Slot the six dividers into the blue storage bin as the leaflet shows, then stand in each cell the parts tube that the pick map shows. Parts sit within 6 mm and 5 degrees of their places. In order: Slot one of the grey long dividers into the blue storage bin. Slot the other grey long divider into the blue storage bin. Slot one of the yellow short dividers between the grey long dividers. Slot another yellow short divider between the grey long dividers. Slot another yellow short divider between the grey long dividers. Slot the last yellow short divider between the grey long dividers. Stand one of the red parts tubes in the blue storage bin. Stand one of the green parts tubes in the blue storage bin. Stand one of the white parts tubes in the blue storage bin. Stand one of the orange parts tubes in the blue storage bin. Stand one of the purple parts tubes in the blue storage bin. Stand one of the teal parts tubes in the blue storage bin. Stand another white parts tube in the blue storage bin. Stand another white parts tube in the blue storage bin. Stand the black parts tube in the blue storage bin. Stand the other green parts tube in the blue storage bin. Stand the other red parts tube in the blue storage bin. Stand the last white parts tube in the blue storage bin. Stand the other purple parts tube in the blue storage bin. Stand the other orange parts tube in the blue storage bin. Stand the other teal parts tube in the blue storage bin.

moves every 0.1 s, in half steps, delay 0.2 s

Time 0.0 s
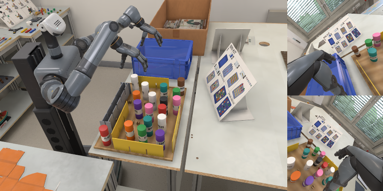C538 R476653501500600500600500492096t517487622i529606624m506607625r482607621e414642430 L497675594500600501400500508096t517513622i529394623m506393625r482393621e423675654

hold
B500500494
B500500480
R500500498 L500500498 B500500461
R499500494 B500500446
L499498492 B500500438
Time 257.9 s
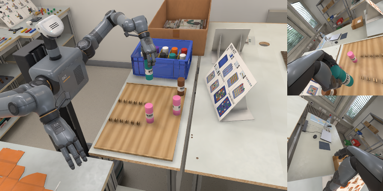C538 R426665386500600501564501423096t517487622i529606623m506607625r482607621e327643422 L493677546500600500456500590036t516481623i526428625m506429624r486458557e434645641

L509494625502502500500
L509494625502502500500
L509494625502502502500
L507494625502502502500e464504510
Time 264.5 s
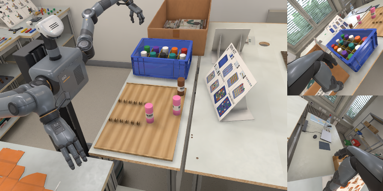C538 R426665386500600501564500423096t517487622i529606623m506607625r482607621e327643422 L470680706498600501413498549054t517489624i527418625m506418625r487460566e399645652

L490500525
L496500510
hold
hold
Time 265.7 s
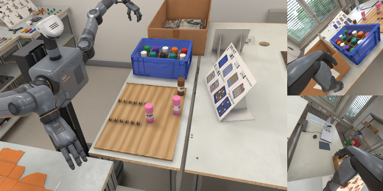C538 R426665386500600501564500423096t517487622i529606623m506607625r482607621e327643422 L467680713498600502411497546054t517489624i527418625m506418625r487460566e405646652

done
